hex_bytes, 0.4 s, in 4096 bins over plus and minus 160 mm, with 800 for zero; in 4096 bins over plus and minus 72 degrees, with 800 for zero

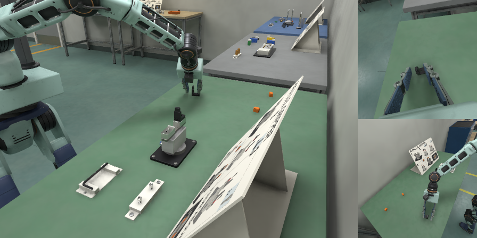R 60 421 1056, 11 79 61, 98 1 -20, 40. Base. Camera 455, 0 48 88, 100 0 0

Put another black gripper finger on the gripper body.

8038027FA800800800FFF800800800
